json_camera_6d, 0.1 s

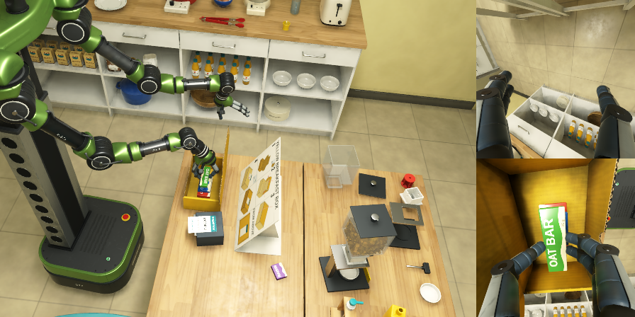R -145 73 1910, -7 65 76, -99 -11 1, 29, tips 0 -24 145, 12 22 147, -12 22 147. L -23 -217 2160, 42 53 74, -90 11 43, 126, tips 0 75 145, 12 -74 147, -12 -74 147. Base. Camera 2395, 6 -65 -76
{"right": {"position": [-0.145, 0.073, 1.910], "rotation": [-0.092, 0.751, -0.654, -0.994, -0.112, 0.011], "gripper": 0.029, "thumb": [0.000, -0.024, 0.145], "index": [0.012, 0.022, 0.147], "middle": [-0.012, 0.022, 0.147]}, "left": {"position": [-0.023, -0.217, 2.160], "rotation": [-0.149, 0.840, -0.522, -0.897, 0.107, 0.429], "gripper": 0.126, "thumb": [0.000, 0.075, 0.145], "index": [0.012, -0.074, 0.147], "middle": [-0.012, -0.074, 0.147]}, "base": [0.000, 0.000, 0.000]}

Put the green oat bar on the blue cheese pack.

{"right": {"position": [-0.147, 0.096, 1.935], "rotation": [-0.090, 0.751, -0.654, -0.994, -0.109, 0.011], "gripper": 0.014, "thumb": [0.000, -0.010, 0.141], "index": [0.012, 0.009, 0.143], "middle": [-0.012, 0.010, 0.144]}, "left": {"position": [-0.022, -0.216, 2.160], "rotation": [-0.149, 0.841, -0.521, -0.897, 0.107, 0.429], "gripper": 0.126, "thumb": [0.000, 0.075, 0.145], "index": [0.012, -0.074, 0.147], "middle": [-0.012, -0.074, 0.147]}, "base": [0.000, 0.000, 0.000]}
